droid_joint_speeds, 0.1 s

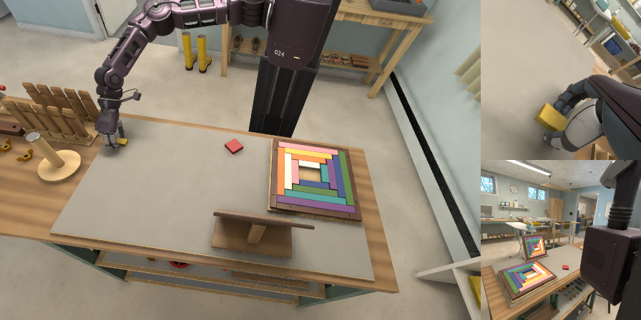R joints 82 64 -108 60 121 -33 -32, 556 -453 29, 0 0 -100, 98 21 0, 31, tips 13 17 104, 20 61 105, 5 61 105, -8 34 55, -18 33 50. Torso joints 648. Base. Camera 928 59 665, -58 -13 -81, -33 94 9

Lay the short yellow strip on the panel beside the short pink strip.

[0.00, 0.00, 0.00, 0.00, 0.00, 0.00, 0.00, 0.62, 0.000, 0.000, 0.000, 0.000, 0.000, 0.000, 0.000, 0.000, 0.000, 0.000, 0.000, 0.000, 0.000, 0.000, 0.000, 0.000, 0.000, 0.000, 0.00]
